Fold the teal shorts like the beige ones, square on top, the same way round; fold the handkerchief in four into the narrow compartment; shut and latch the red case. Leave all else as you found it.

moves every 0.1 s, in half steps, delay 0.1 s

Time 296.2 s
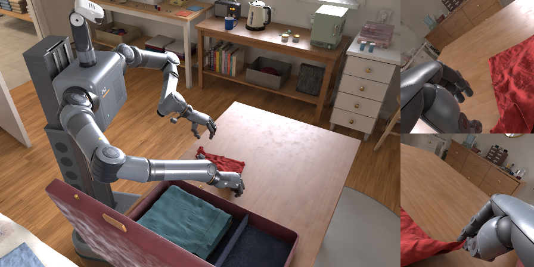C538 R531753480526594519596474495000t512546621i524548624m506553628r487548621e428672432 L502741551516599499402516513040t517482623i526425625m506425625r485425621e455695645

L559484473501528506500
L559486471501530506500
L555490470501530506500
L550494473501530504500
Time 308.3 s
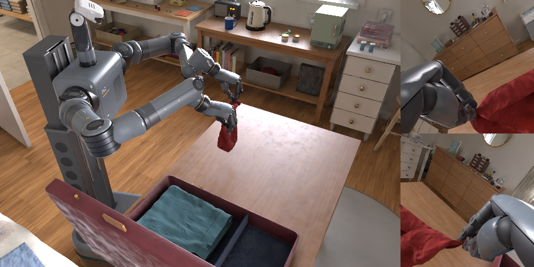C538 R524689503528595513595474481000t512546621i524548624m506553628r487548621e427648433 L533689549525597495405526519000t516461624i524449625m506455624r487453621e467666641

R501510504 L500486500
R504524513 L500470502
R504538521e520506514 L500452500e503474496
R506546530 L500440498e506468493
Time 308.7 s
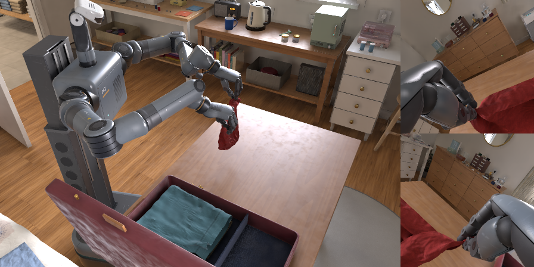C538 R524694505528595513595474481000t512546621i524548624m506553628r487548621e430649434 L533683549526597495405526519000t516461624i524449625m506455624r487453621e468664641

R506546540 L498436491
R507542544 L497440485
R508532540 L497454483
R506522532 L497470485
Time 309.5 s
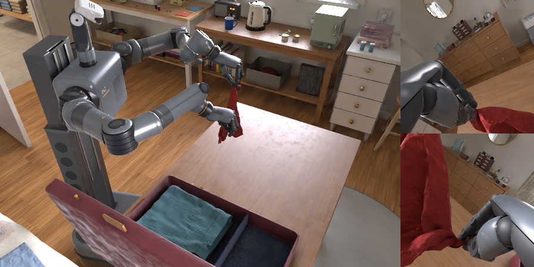C538 R527704516528595513595474481000t512546621i524548624m506553628r487548621e438653441 L532669545525597495405526519000t516461624i524449625m506455624r487453621e471658636

hold
hold
hold
hold
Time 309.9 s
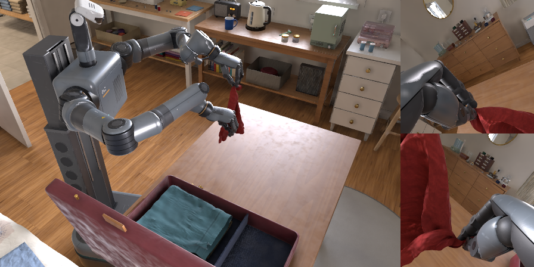C538 R527704516528595513595474481000t512546621i524548624m506553628r487548621e438653441 L532669545526597495405526519000t516461624i524449625m506455624r487453621e471658636

hold
hold
hold
hold
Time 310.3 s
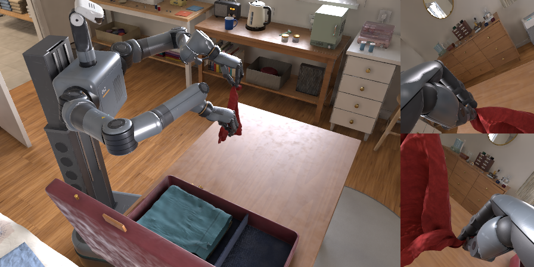C538 R527704516528595513595474481000t512546621i524548624m506553628r487548621e438653441 L532669545526597495405526519000t516461624i524449625m506455624r487453621e471658636

hold
hold
hold
hold
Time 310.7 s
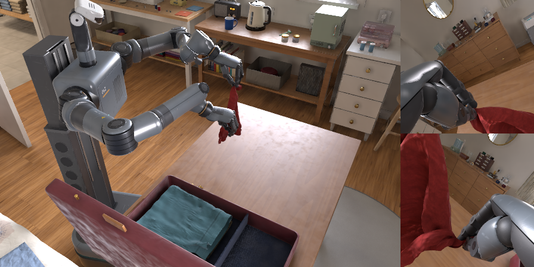C538 R527704516528595513595474481000t512546621i524548624m506553628r487548621e438653441 L532669545526597495405526519000t516461624i524449625m506455624r487453621e471658636

hold
hold
hold
hold
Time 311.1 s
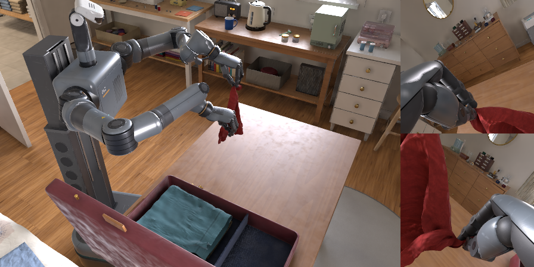C538 R527704516528595513595474481000t512546621i524548624m506553628r487548621e438653441 L532669545526597495405526519000t516461624i524449625m506455624r487453621e471658636

hold
hold
hold
R488496489498502502500 L490508500500500502500
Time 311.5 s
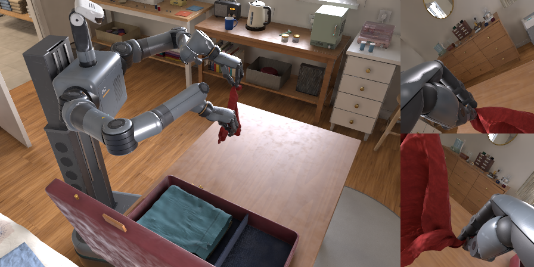C538 R527704516528595513595474481000t512546621i524548624m506553628r487548621e438653441 L532669545526597495405526519000t516461624i524449625m506455624r487453621e471658636

R476492479497502505500 L481516502501500506500
R463486470496502509500 L471526504502500509500
R454482464493502513500 L464534507502500511500
R455484470493500513500 L463540511502500511500
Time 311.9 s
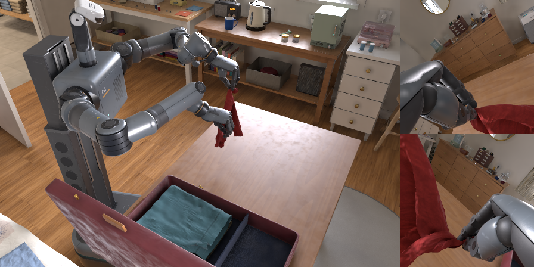C538 R519702510523597509596479481000t512546621i524548624m506553628r487548621e433650436 L526675546520598496404520519000t516461624i524449625m506455624r487453621e470659638

R459486481498500512500 L464544515502500511500
R461488490500502512500 L466550518502500511500e483506525
R462490494500500510500 L468554518502500511500
R470492498500500510500 L472556517502500509500
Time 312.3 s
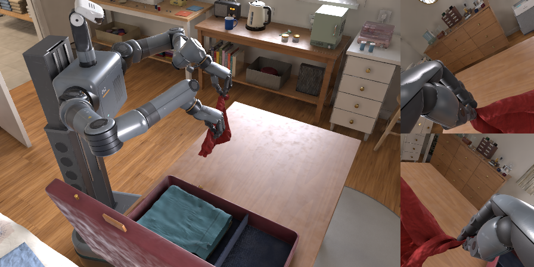C538 R510699507515599508597487481000t512546621i524548624m506553628r487548621e428647433 L519686550512599497403513519000t516461624i524449625m506455624r487453621e466661643

R476498499502500511500 L477556512502500509500
R484510499 L486560507
R490522498501500504500 L493564505501500504500
R496532499500500502500 L496564501
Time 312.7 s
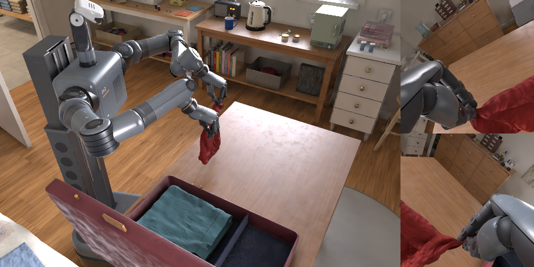C538 R506701507510599509598492481000t512546621i524548624m506553628r487548621e427648432 L515699552508600499402508520000t516461624i524449625m506455624r487453621e464666646

R504538501 L502560498500500500500
R517546497498500498500 L515556497499500496500
R530550494499500494500 L530554494499500494500
R540554492499500494500 L540552492499500494500e506522489
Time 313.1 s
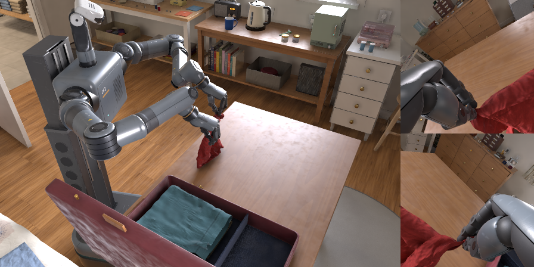C538 R509711506512599508598490481000t512546621i524548624m506553628r487548621e429652433 L518711551510599498402510520000t516461624i524449625m506455624r487453621e464673645

R547554491499502494500 L545550491497500493500
R545552491499502494500 L544548493497500493500
R540550492500500492500 L542550494499500494500
R540548492498500491500 L540548494499500494500
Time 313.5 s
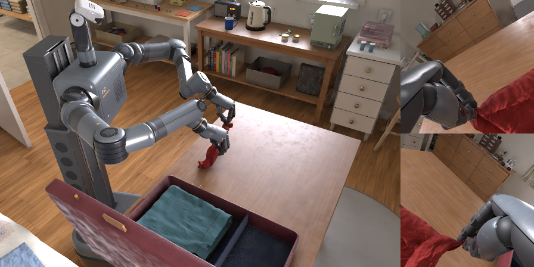C538 R518721504516598508597486480000t512546621i524548624m506553628r487548621e432657435 L527721550514599497403514520000t516461624i524449625m506455624r487453621e465677642

R540548492 L540548492499500494500
R542546492499500494500 L540548492499500494500
R542546492499500494500 L542546492497500493500
R542546492499500494500 L542546492497500493500
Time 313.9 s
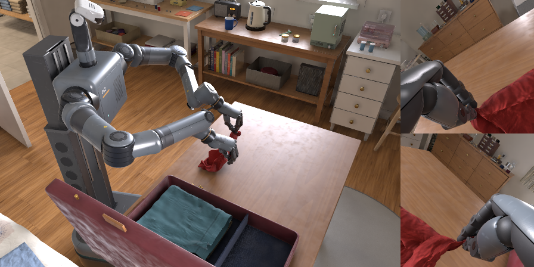C538 R529733502520598507596481481000t512546621i524548624m506553628r487548621e437664439 L537733547518598496404519519000t516461624i524449625m506455624r487453621e467685637

R542546492499500494500 L542544492499500494500e507520477
R545544491499502494500 L542544492499500494500e508522473
R545544491500502492500 L545546491498500491500e506524473
R545544491500500492500 L545546491498500491500
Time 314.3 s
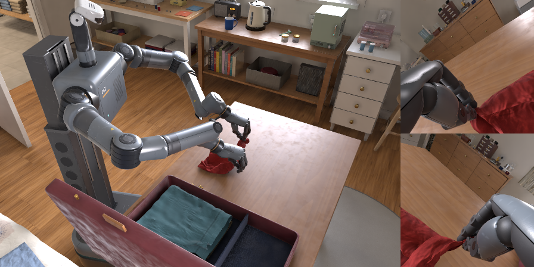C538 R538743500525597506595477481000t512546621i524548624m506553628r487548621e441671444 L547743545523597496405523519000t516461624i524449625m506455624r487453621e468690631

R545542491498500491500 L544542493497500493500
R547538489498500491500 L547538491497500493500
R549532490498500491500 L549532491500500492500
R542524492 L542524492500500492500
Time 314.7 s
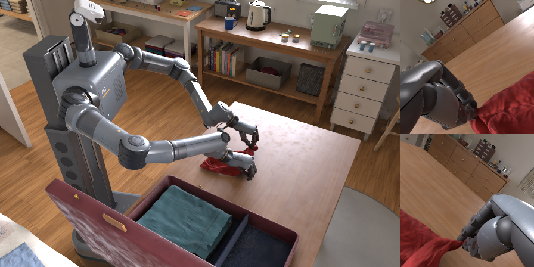C538 R549751498530595505594471482000t512546621i524548624m506553628r487548621e445677451 L558751543528596495406528519000t516461624i524449625m506455624r487453621e469695623

R532516494499502496500 L532514494
R517506497 L515506497
R504500499500500498500
hold
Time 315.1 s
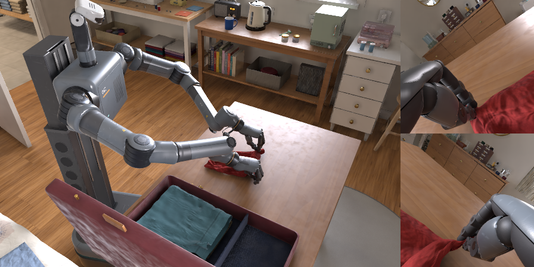C538 R554753497532595504593469481000t512546621i524548624m506553628r487548621e447679454 L562753542530595494407530519000t516461624i524449625m506455624r487453621e470696620

hold
hold
Rt508526486i498481490m500486492
Rt507513494i499493497m500494495r499508501
Rt503488501i501514502m500514500r498519501
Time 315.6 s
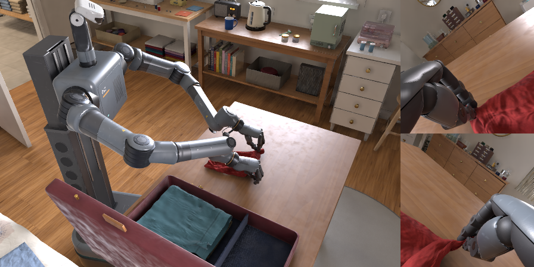C538 R553753497532595504593469481000t512546621i524548624m506554627r487550622e447679454 L562753542530595494407530519000t516461624i524449625m506455624r487453621e470696620

Rt504474503i503528501m500525499r497530501
Rt501467502i503531500m500521498r498520500
Rt503475501i502519499m500512497r499509499
Rt502488500i501509499m500506498r499505498
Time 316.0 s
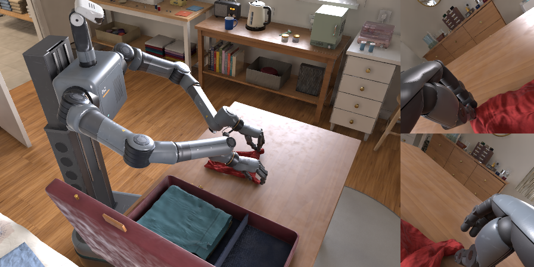C538 R553753497532595504593469481039t515520623i526575625m506576626r485576622e447679454 L562753542530595494407530519000t516461624i524449625m506455624r487453621e470696620

Rt502497500i500503500
Ri500501500
hold
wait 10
R498480500499498504500
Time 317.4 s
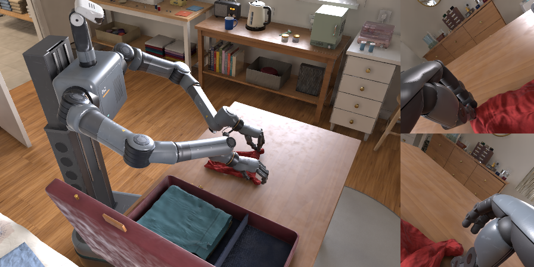C538 R553753497532595504593469481050t517513623i527580625m506580624r484580621e447679454 L562753542530595494407530519000t516461624i524449625m506455624r487453621e470696620

R498460500500496512500
R496450497497496516500
R488452498496494518500
R466460507497492516500
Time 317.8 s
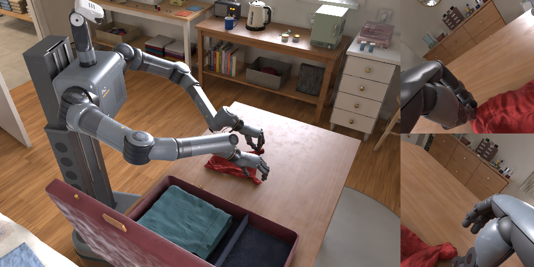C538 R553746497525597504596476483050t517513623i527580625m506580624r484580621e447673453 L562753542530595494407531519000t516461624i524449625m506455624r487453621e470696620

R443470519496492511500
R425478530494492509500
R415482536494492509500
R414488540496492511500
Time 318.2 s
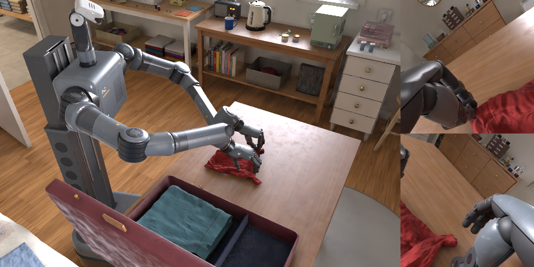C538 R542740500516599501598484490050t517513623i527580625m506580624r484580621e444667447 L562753542530595494407530519000t516461624i524449625m506455624r487453621e470696620

R420494541498492512500
R427500538498492512500
R429506539500492510500
R433510539500492510500
